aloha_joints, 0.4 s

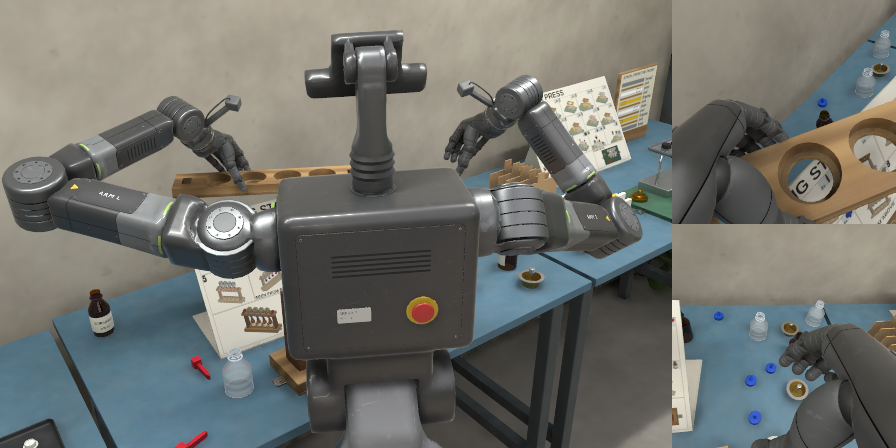R joints 50 50 -14 120 71 -96 52, 442 -229 347, 0 42 -91, 100 0 0, 73, tips 15 3 124, 21 90 126, 4 91 125, -12 91 121, -28 92 108. L joints 124 73 -108 120 90 -56 59, 441 233 347, 0 -42 -91, -100 0 0, 74, tips 14 0 124, 21 -88 126, 4 -88 125, -13 -88 122, -27 -90 109. Torso joints 339. Base. Camera -920 101 910, 89 -4 -45, -7 -100 -4
[2.164, 1.278, -1.888, 2.098, 1.577, -0.969, 1.025, 0.77, 0.014, 0.000, 0.124, 0.021, -0.088, 0.126, 0.004, -0.088, 0.125, -0.013, -0.088, 0.122, -0.027, -0.090, 0.109, 0.880, 0.869, -0.247, 2.090, 1.234, -1.679, 0.904, 0.76, 0.015, 0.003, 0.124, 0.021, 0.090, 0.126, 0.004, 0.091, 0.125, -0.012, 0.091, 0.121, -0.028, 0.092, 0.108, 0.339, 0.000, 0.000, 0.000]

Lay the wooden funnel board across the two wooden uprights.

[2.172, 1.290, -1.884, 2.113, 1.578, -0.975, 1.031, 0.61, 0.014, -0.048, 0.117, 0.020, -0.063, 0.123, 0.004, -0.076, 0.124, -0.013, -0.082, 0.122, -0.027, -0.087, 0.110, 0.871, 0.877, -0.236, 2.105, 1.241, -1.679, 0.909, 0.76, 0.015, 0.002, 0.124, 0.021, 0.090, 0.126, 0.004, 0.091, 0.126, -0.012, 0.091, 0.121, -0.028, 0.092, 0.108, 0.339, -0.059, -0.020, 0.132]
